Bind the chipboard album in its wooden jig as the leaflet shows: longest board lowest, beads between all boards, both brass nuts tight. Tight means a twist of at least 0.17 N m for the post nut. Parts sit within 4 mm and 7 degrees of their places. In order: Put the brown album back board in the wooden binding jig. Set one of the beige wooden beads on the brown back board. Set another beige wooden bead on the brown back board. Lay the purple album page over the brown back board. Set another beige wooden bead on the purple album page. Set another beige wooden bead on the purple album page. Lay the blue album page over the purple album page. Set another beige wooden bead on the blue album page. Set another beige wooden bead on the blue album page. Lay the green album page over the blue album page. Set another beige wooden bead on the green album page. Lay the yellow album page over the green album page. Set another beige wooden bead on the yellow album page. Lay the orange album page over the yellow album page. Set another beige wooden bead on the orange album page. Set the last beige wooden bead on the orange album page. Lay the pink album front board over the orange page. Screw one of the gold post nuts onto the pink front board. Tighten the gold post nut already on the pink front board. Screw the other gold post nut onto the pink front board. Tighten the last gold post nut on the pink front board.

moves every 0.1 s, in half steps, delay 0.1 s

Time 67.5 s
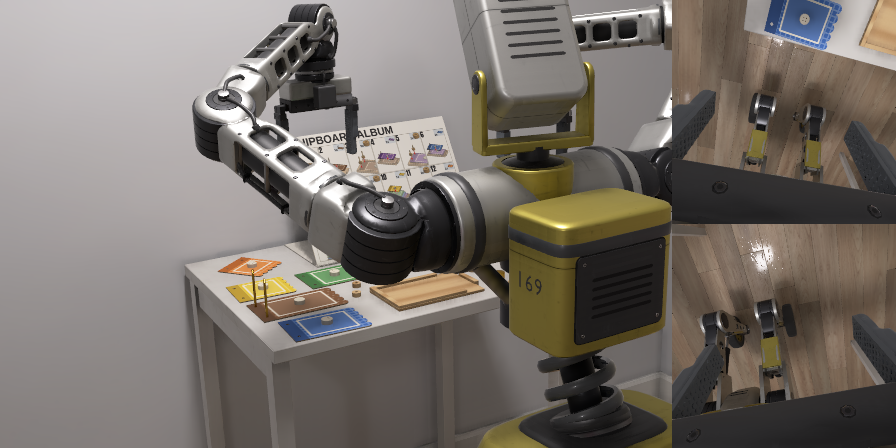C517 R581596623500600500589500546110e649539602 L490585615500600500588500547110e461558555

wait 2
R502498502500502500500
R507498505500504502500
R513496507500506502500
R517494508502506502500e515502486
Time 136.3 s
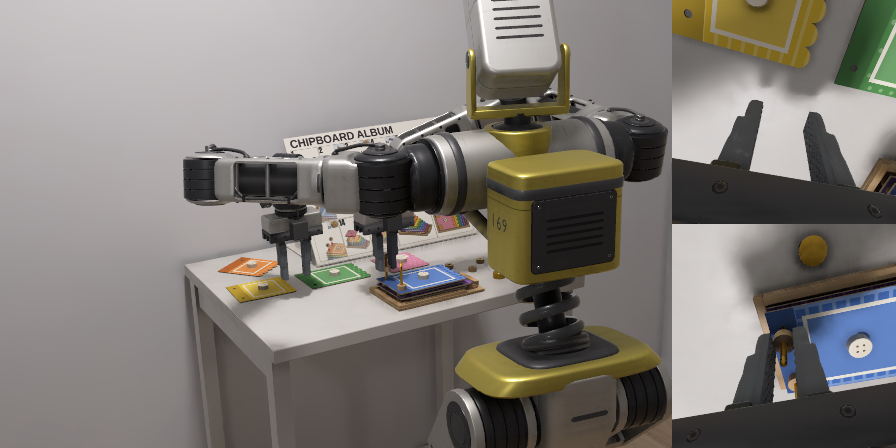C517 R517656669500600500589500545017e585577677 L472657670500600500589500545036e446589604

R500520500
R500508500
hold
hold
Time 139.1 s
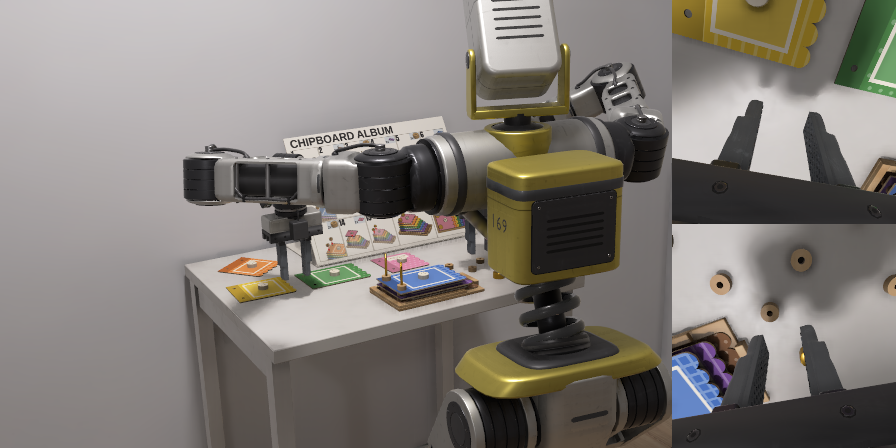C517 R567657695500600500594500533029e632573684 L472657670500600500589500545036e446589604

hold
B504500500
B517500500
B533500500
B544500500
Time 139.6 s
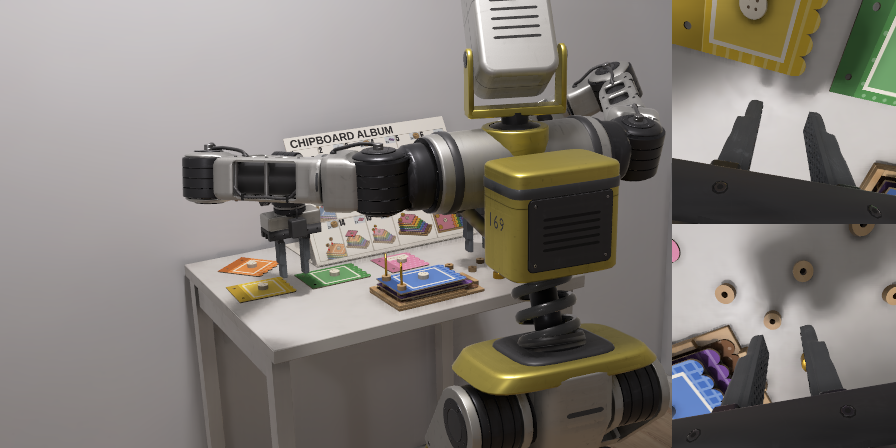C517 R566657700500600500594500533029e631573687 L471657674500600500589500545036e445589607

B545500500
B536500500
B520500499
R502498498
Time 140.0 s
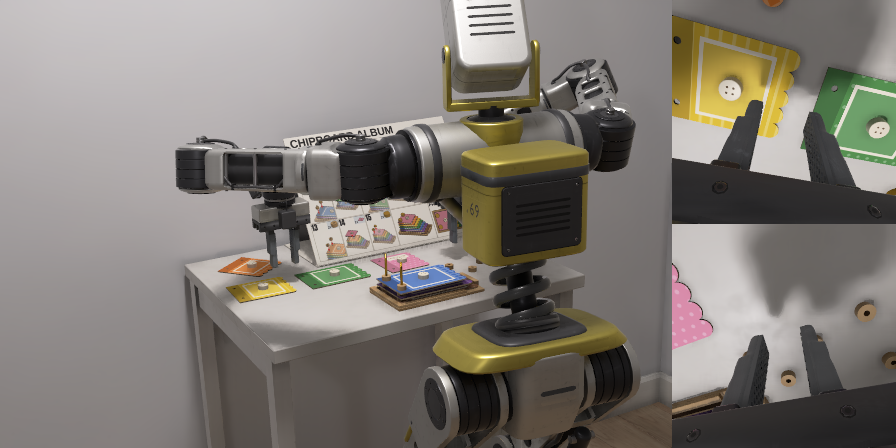C517 R560657717500600500594500533029e625573704 L465657691501600500589500545036e439589624

hold
hold
hold
hold
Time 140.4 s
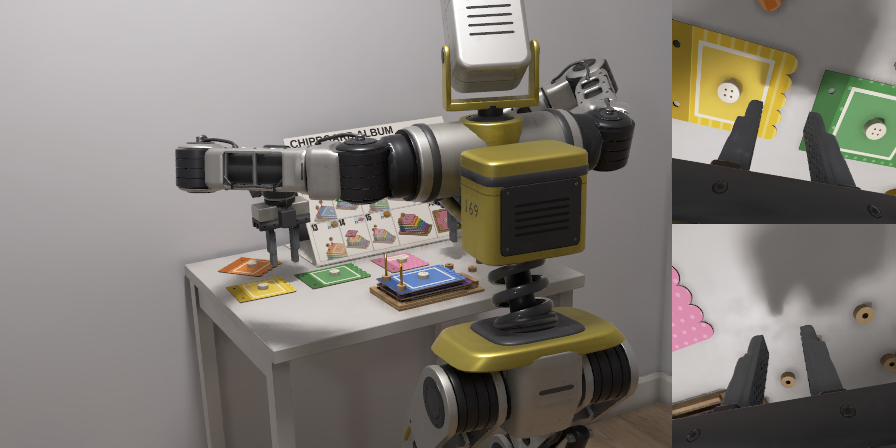C517 R560657717500600500594500533029e625573706 L465657691500600500589500545036e438589625

hold
L513502505
L529504511
L554506518
L575508524
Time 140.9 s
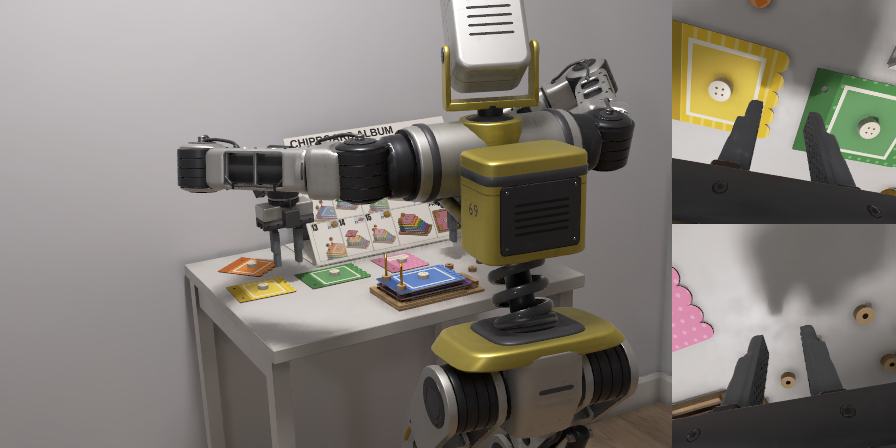C517 R560657717500600500594500533029e625573705 L468657692500600500589500545036e439589627

L583510527
L579510528
L561506522
L538504514
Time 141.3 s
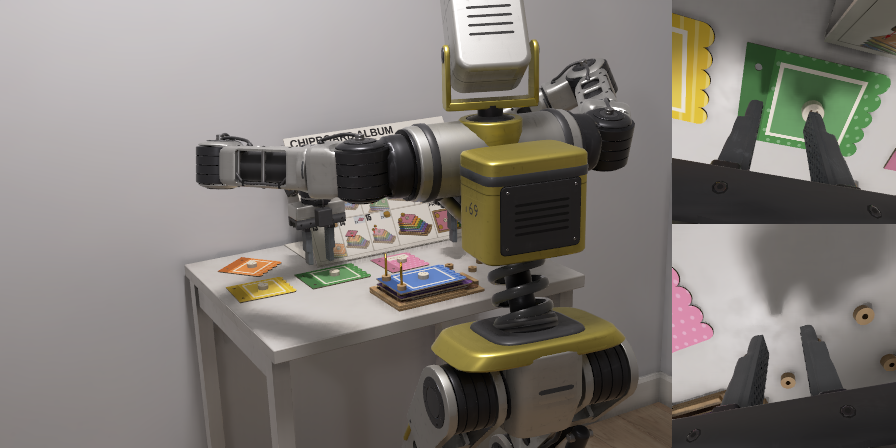C517 R560657717500600500594500533029e625573706 L485659698500600500589500545036e446591639

L519502506
hold
hold
hold
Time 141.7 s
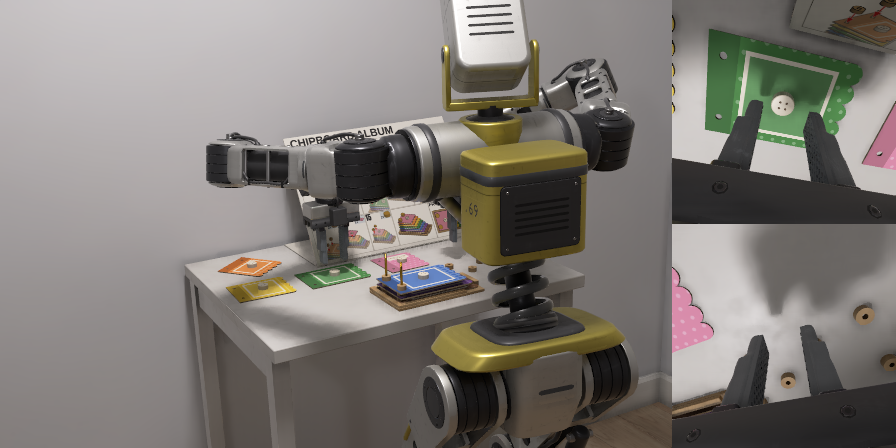C517 R560657717500600500594500533029e625573706 L490660700500600500589500545036e448592643

L500516498
L502532498
L500536498
L500530500
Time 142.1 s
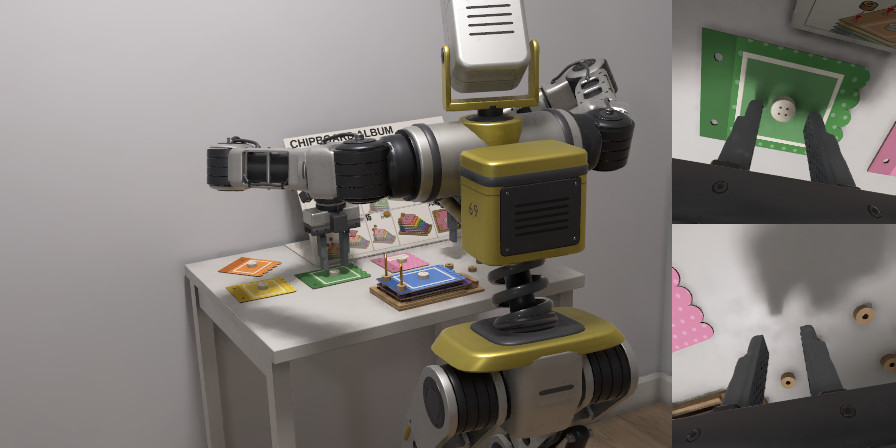C517 R560657717500600500594500533029e625573706 L490664700500600500589500545036e449593643

L500516500
L500504500
hold
L500500500500500500464
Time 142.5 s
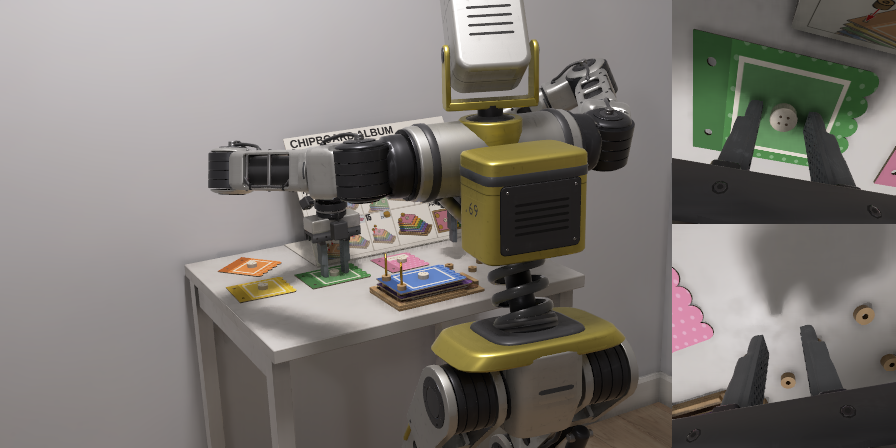C517 R560657717500600500594500533029e625573706 L490667700500600500589500545036e449595643

hold
hold
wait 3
L502480498
L510458495
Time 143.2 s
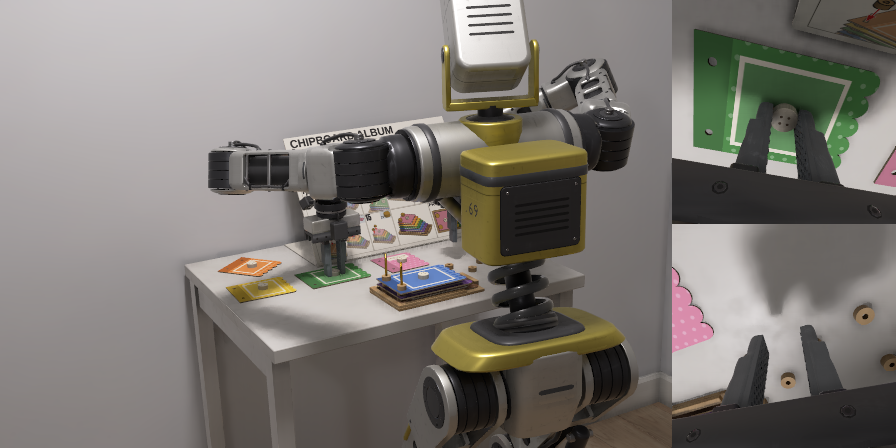C517 R560657717500600500594500533029e625573706 L490668700500600500589500545020e449595643

L527434485e498460502
L547418473e503454508
L563418465
L572430460
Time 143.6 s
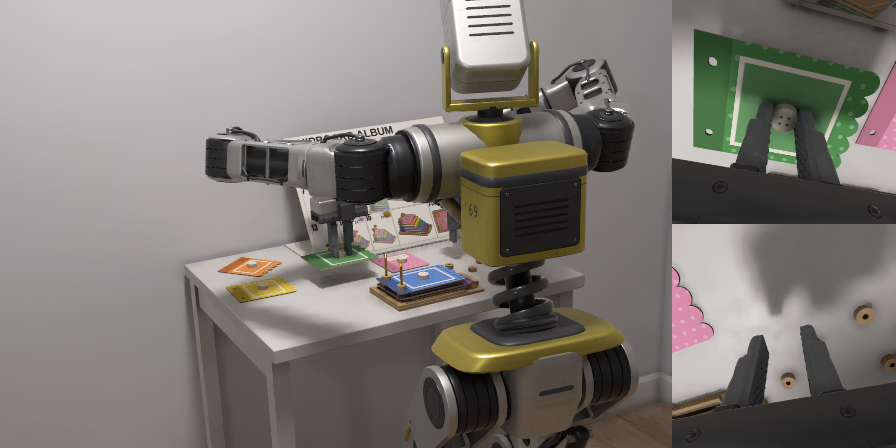C517 R560657717500600500594500533029e625573706 L496654696500600500589500545020e449588643

L584452455
L593474450
L597490447
L597498445
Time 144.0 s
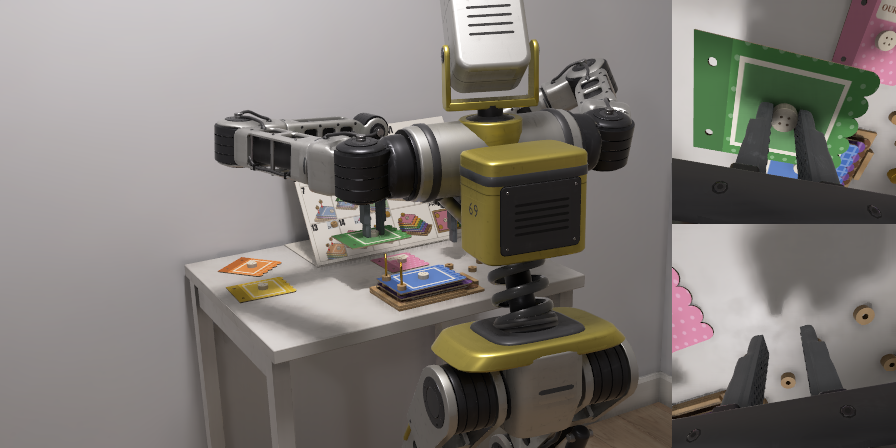C517 R560657717500600500594500533029e625573706 L515643687500600500589500545020e453583649

L597500445
L591500450
L570500460
L547500473
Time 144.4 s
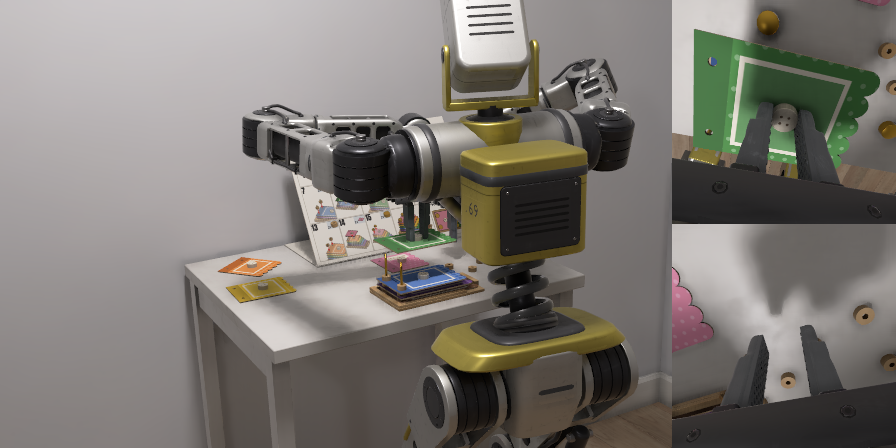C517 R560657717500600500594500533029e625573706 L536642675500600500589500545020e466582659

L523500488
hold
L500500500
hold
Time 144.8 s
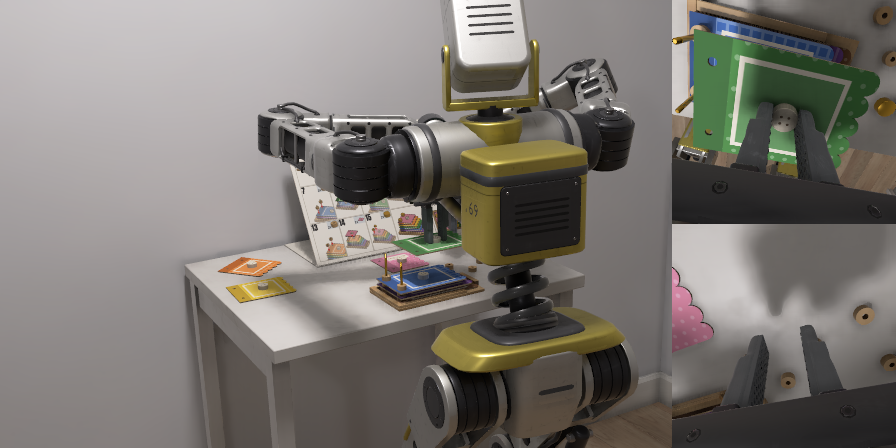C517 R560657717500600500594500533029e625573706 L542642671500600500589500545020e471582662

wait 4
L492502497
L483504494
L475506491
L469506489
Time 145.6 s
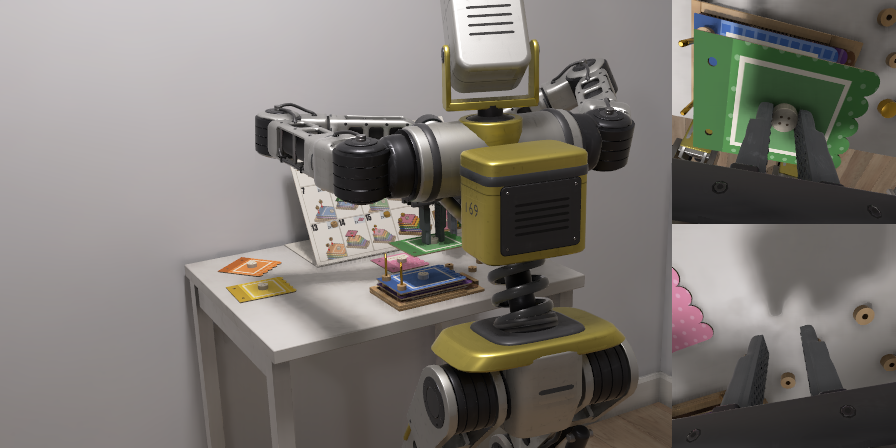C517 R560657717500600500594500533029e625573706 L540643671500600500589500545020e469583661

L471506491
L479506492
L489508495
L496510498e498498498
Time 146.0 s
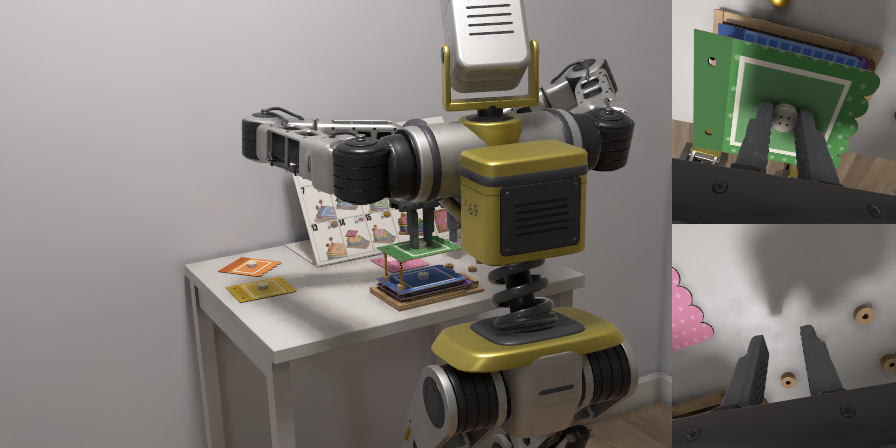C517 R560657717500600500594500533029e625573706 L534644669501600500589500545020e463583657

L500514500
L500514502
L500508502
L500502500
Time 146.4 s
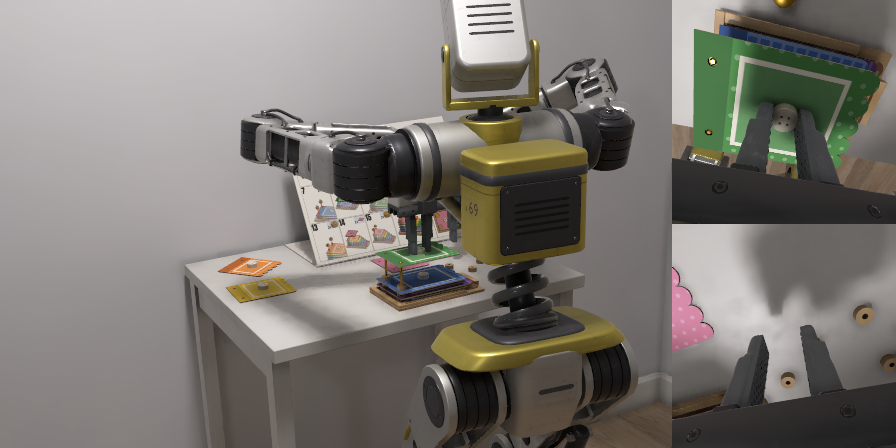C517 R560657717500600500594500533029e625573706 L534647668500600500589500545020e463584657

hold
hold
L500518500
L500534500
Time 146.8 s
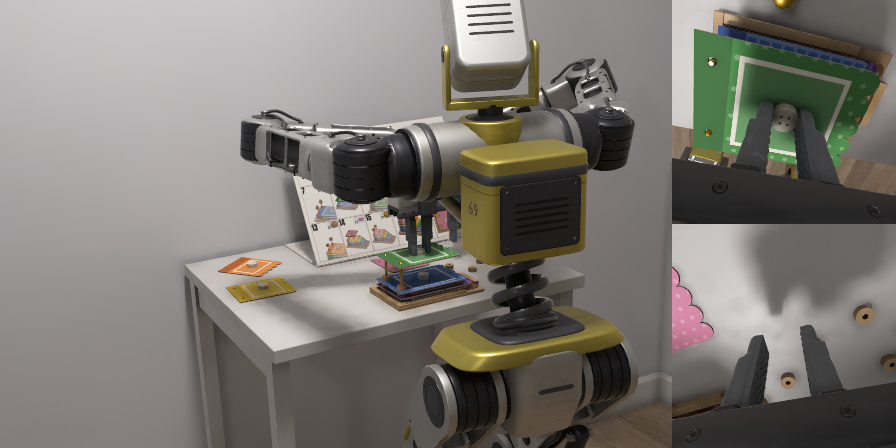C517 R560657717500600500594500533029e625573706 L534648669500600500589500545020e463584657

L500538500
L500534500
L502526500
L500516500
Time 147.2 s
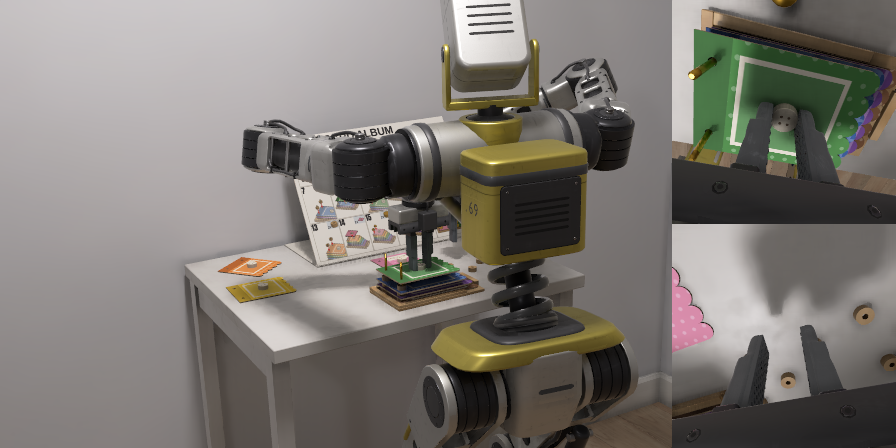C517 R560657717500600500594500533029e625573706 L534656668500600500589500545020e463589657

L500508498
L500502500
L500500500
hold
L500500500500500500516
hold
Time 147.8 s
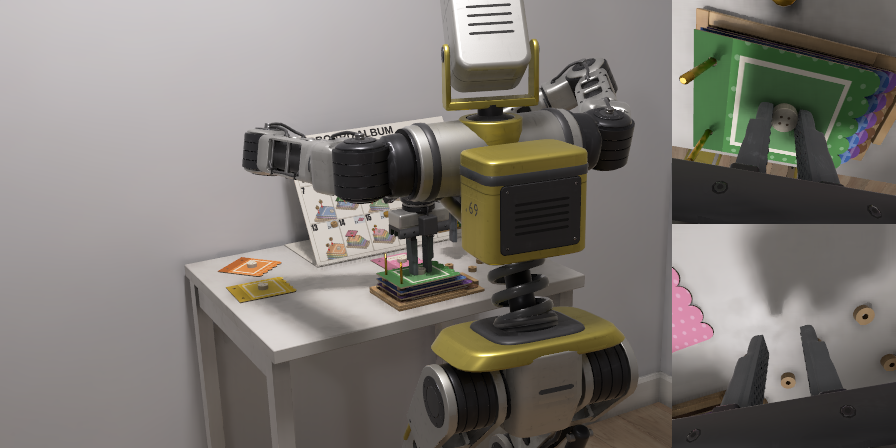C517 R560657717500600500594500533029e625573706 L534657668500600500589500545020e464590658

hold
hold
L498498500
L496482500
R498500498 L490462503
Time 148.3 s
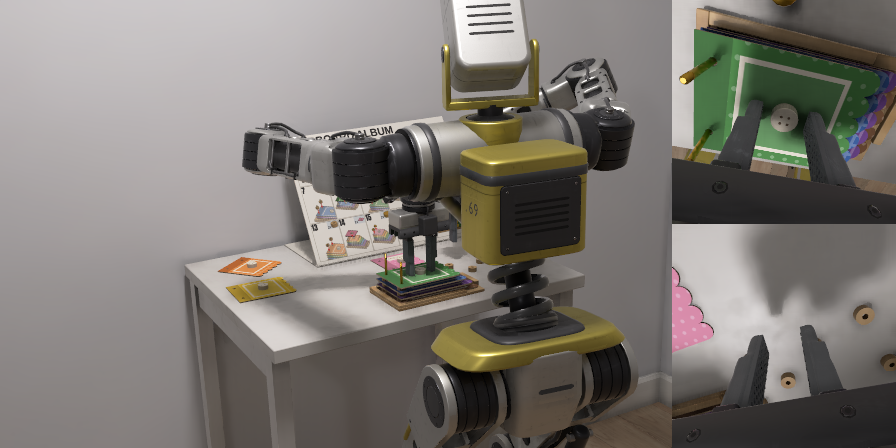C517 R560657717500600500594500533029e625573706 L534657668500600500589500545036e463590658

R493502489 L468442505
R485506475 L443434512500502500500
R473510455 L417452517
R464512442 L401476519
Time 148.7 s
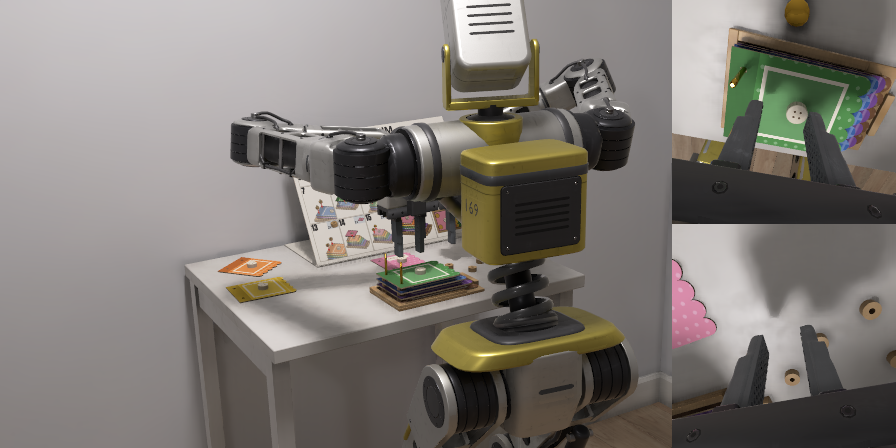C517 R559658714500600500594500533029e624573706 L527646670500600500590500544036e457583652

R469510451 L393494519500502502500
R479508468 L394504521
R490504485 L398514521
L398524521e467508437
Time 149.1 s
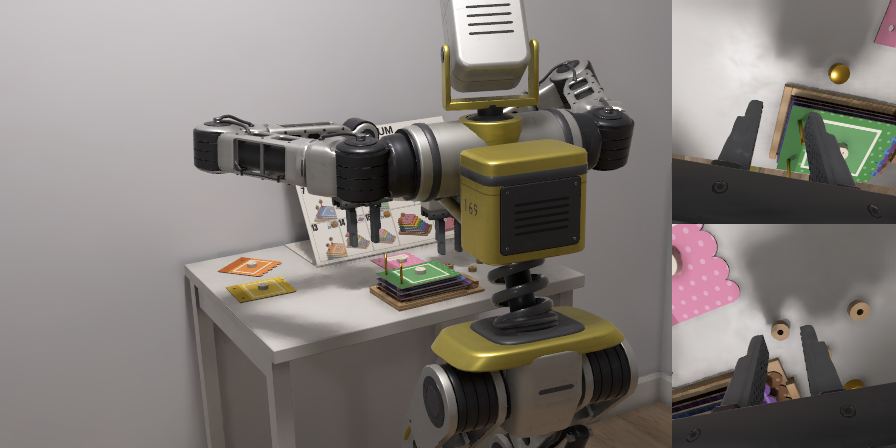C517 R552660704500600500594500533029e617574707 L504643674500600500590500543036e443583635

R500500500 L400532521500502500500e474508442
L400536521
L400536521
L402536521
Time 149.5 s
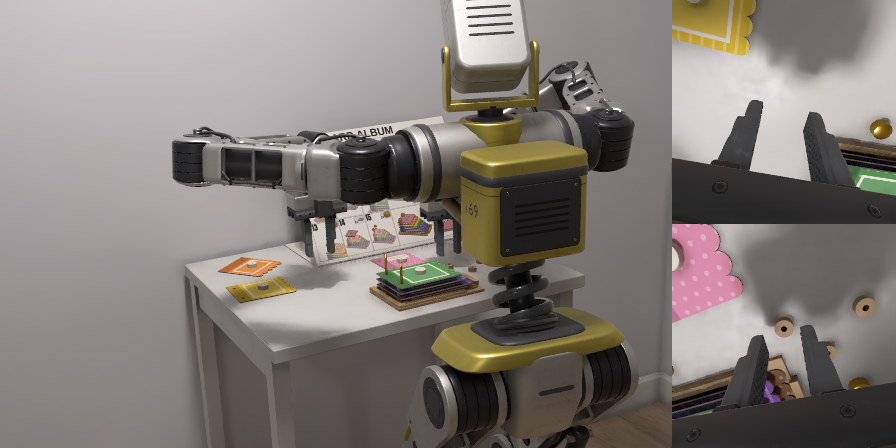C517 R552660703500600500594500533029e617574707 L482650679501600500590499543036e437586622

L404536520500502502500
L405534518
L425526514
L451516509
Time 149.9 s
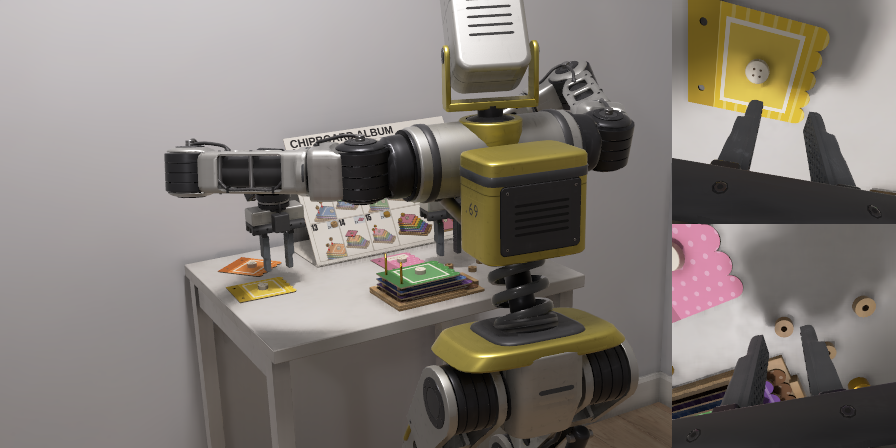C517 R552660703500600500594500533029e617574707 L460658683500600500591500542036e435589616

L476508505
hold
L500500502
hold
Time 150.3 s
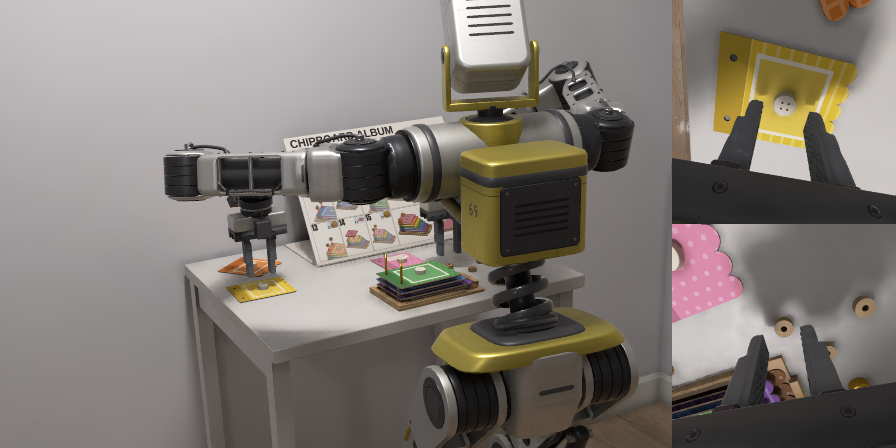C517 R552660703500600500594500533029e617574707 L453660684500600500591500542036e435590616

R500502500
R500516498
R500532498
R500536500
R500528500
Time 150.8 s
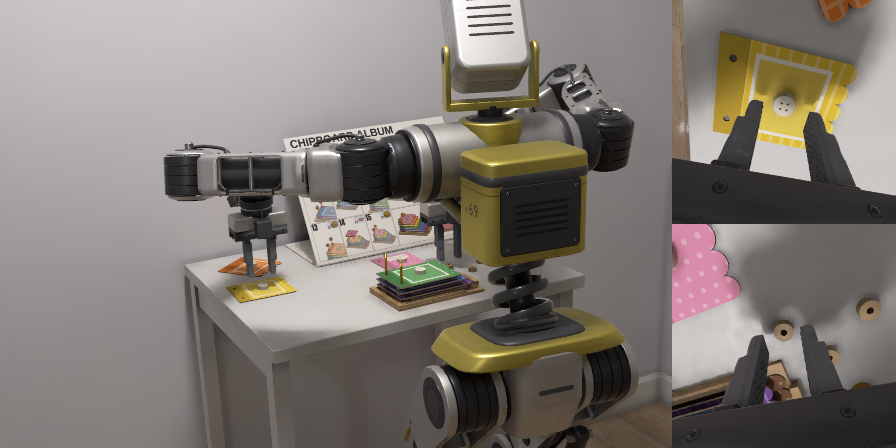C517 R552664703500600500594500533029e616576707 L453660684500600500591500542036e435590616

R502516500
R500504500
R500500500
R500500500500500500480
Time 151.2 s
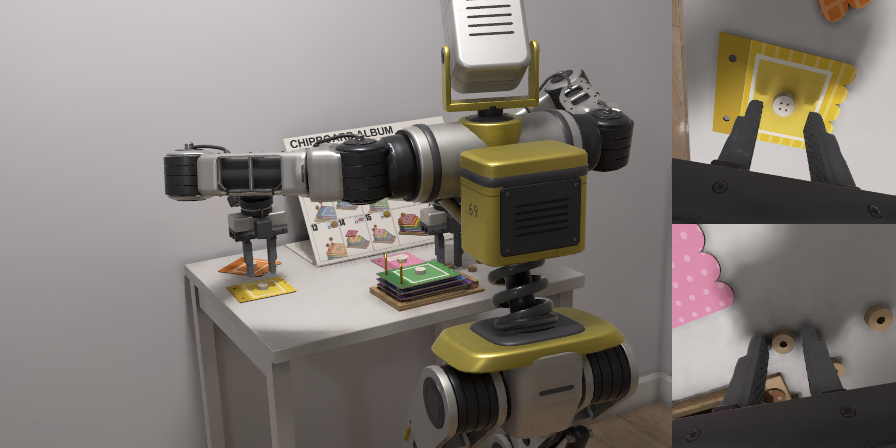C517 R552667703500600500594500533029e615579707 L453660684500600500591500542036e435590616

hold
hold
hold
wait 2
R500486500
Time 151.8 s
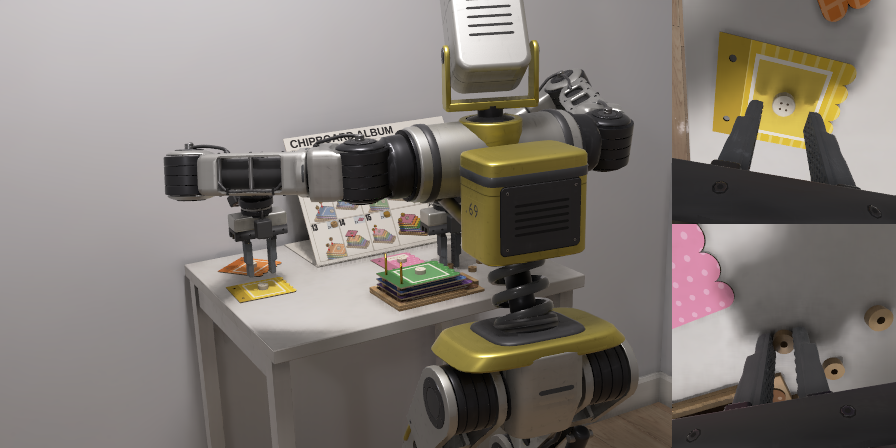C517 R552667703500600500594500533017e615579707 L453660684500600500591500542036e435590616

R498470496e504478498
R488450479500498500500e493464495
R476434460500496500500
R463430440500494500500
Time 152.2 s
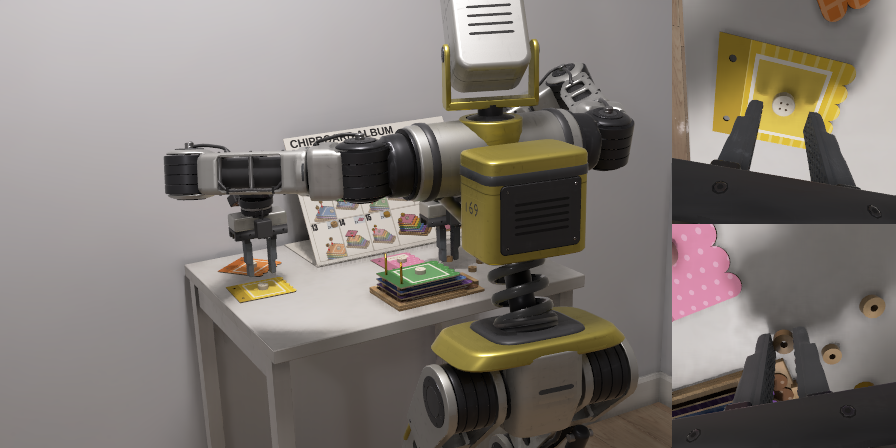C517 R551661701500600500594500533017e615574707 L453660684500600500591500542036e435590616

R456434426500494500500
R453438420498494498500
R451442419498494498500
R451454415500494500500
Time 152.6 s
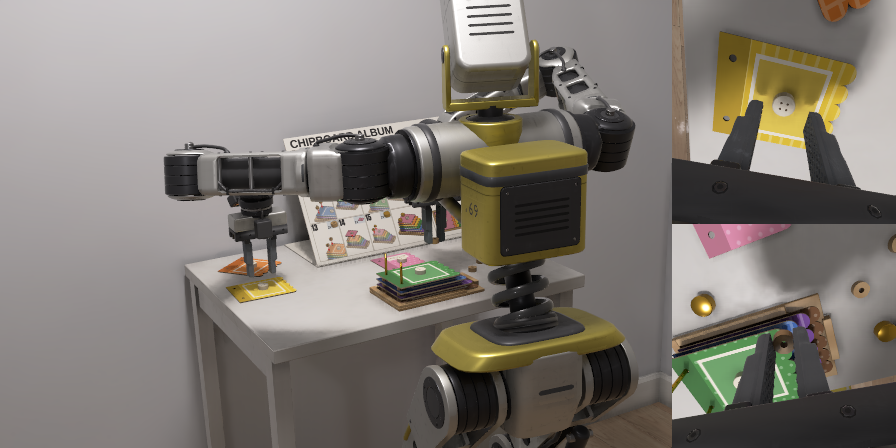C517 R542646686500600500593500537017e606566704 L453660684500600500591500542036e435590616

R448468411500492500500e425474476
R444484409498492500500e416482471
R446496411498492502500
R458500430
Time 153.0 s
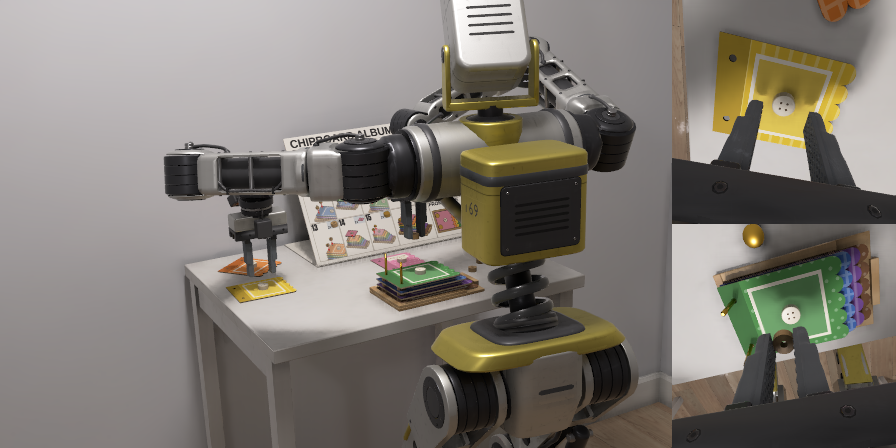C517 R530639667501600500590499543017e590560699 L453660684500600500591500542036e435590616

R473500455500496500500
R488500477
hold
hold
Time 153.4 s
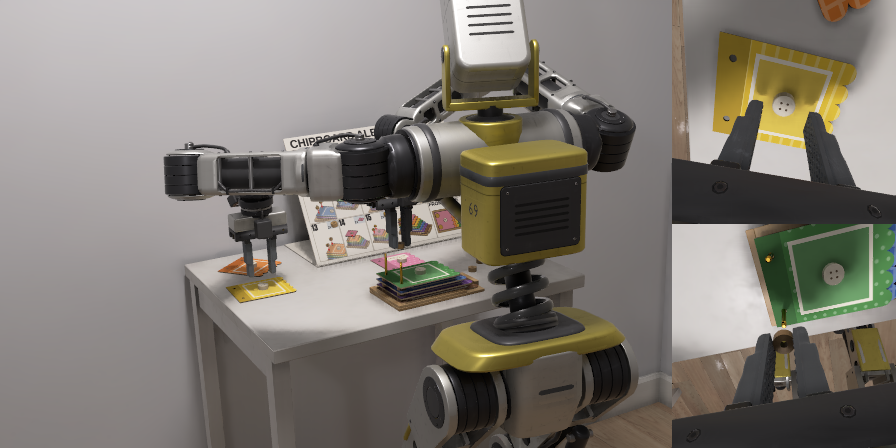C517 R524639655501600500589499546017e579560694 L453660684500600500591500542036e435590616

hold
hold
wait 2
R500516500
R502532498
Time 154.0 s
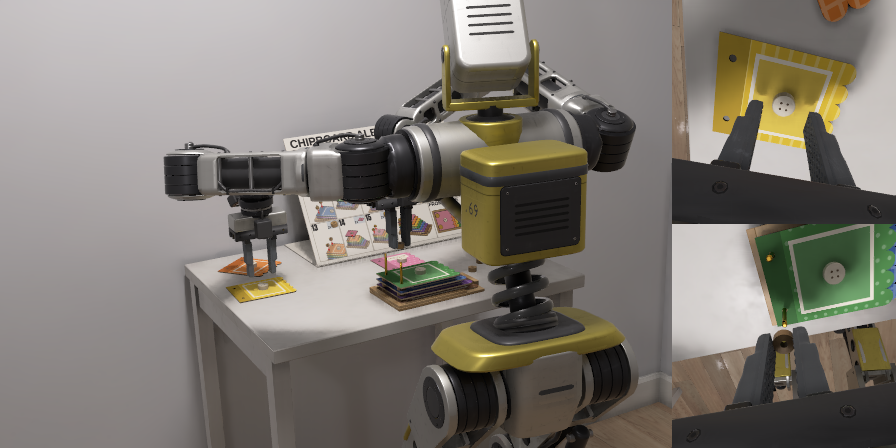C517 R524639655500600500589500545017e579560694 L453660684500600500591500542036e435590616

R502532498500500502500
R500524500
R500522500
R500528500
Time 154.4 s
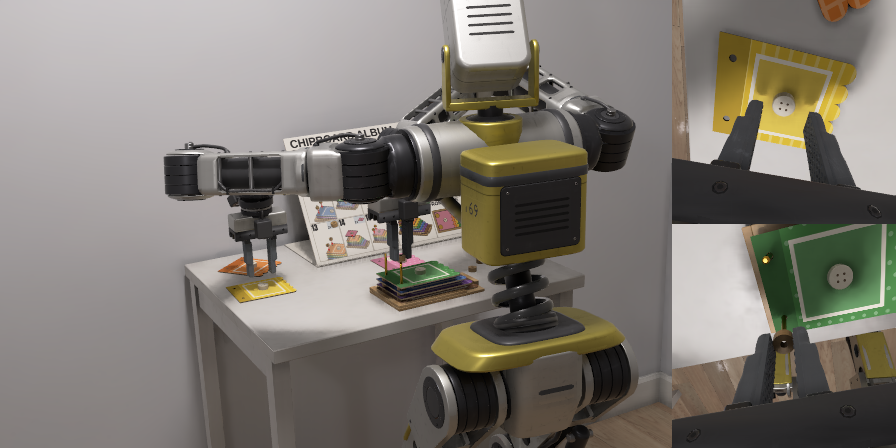C517 R524645655500600500589500546017e578563695 L453660684500600500591500542036e435590616

R500542500
R500552500
R500542500
R500522500
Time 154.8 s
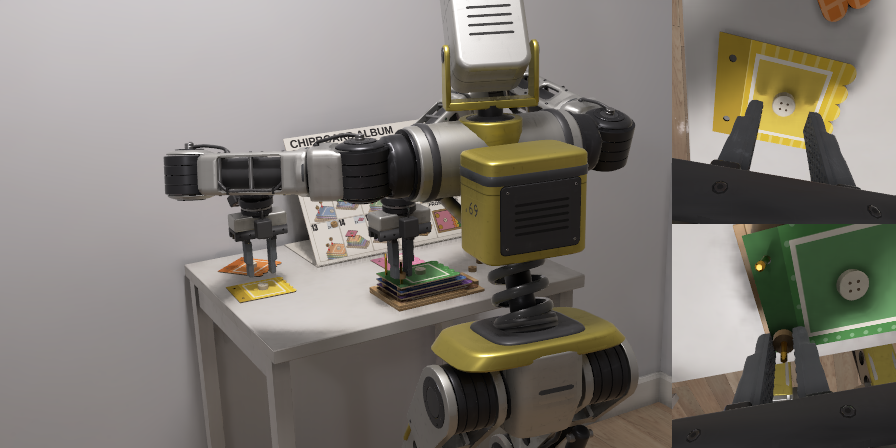C517 R524655655500600500589500546017e575568695 L453660684500600500591500542036e435590616

R500508500
hold
R500500500
hold
R500500500500500500514
R500500500500500500512
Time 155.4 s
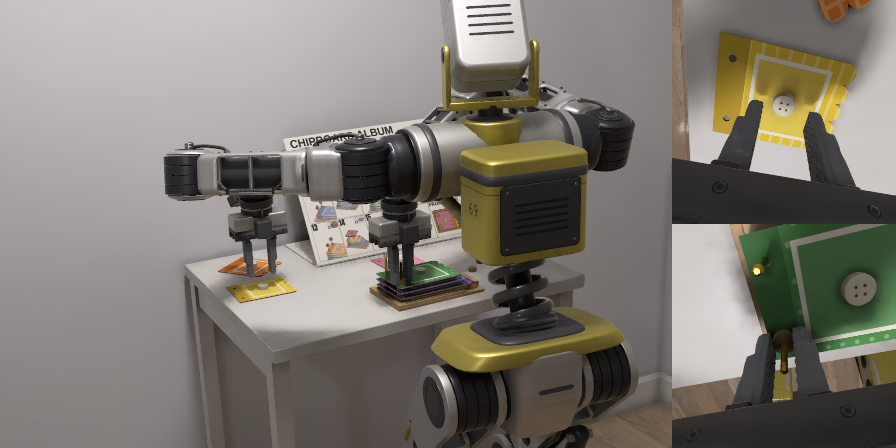C517 R524657655500600500589500546017e575570695 L453660684500600500591500542036e435590616

hold
hold
R500496500
R500482500
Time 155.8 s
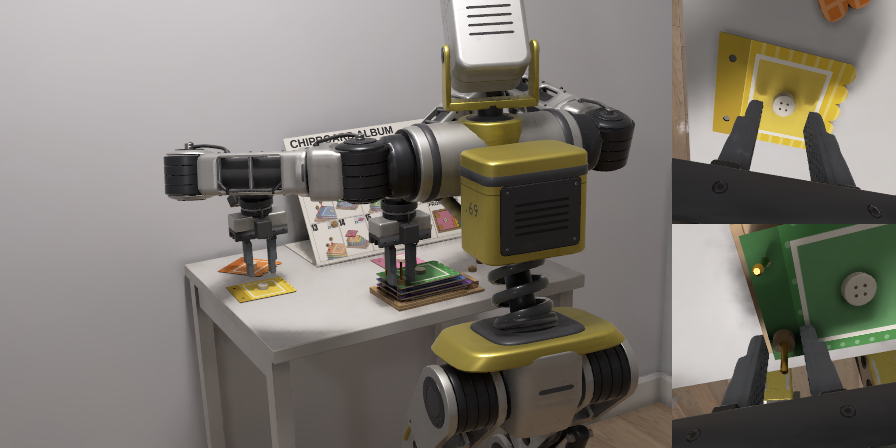C517 R524657655500600500589500546029e575570695 L453660684500600500591500542036e435590616

R500464500
R502444504e518466498
R509434509e528460501
R527452527500502498500
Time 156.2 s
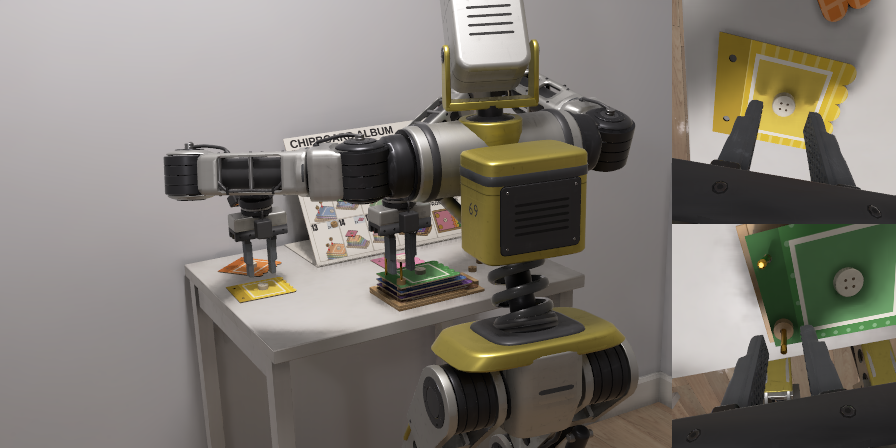C517 R524649655500600500589500545029e577565695 L453660684500600500591500542036e435590616

R545480547500506498500
R559496566500508500500
R568502575500506500500
R570516575500506500500
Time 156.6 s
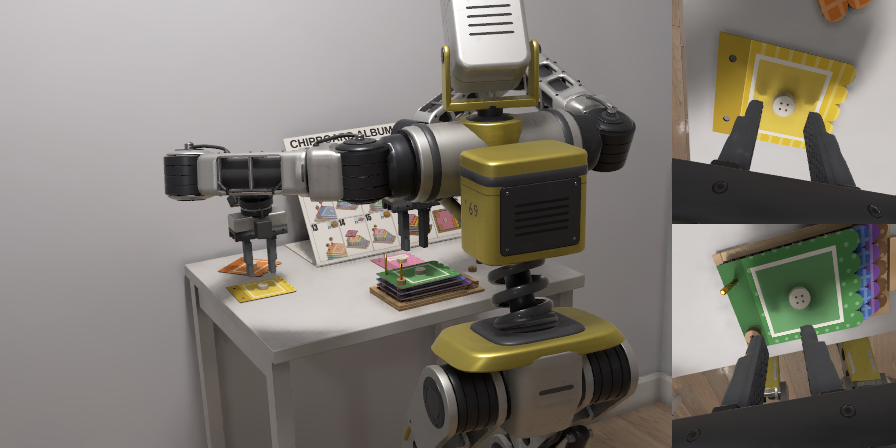C517 R533643665500600500591500542029e591561700 L453660684500600500591500542036e435590616

R570528573500508500500e586512517
R568540571500508498500e578516512
R566546569500506498500
R564550568500506500500
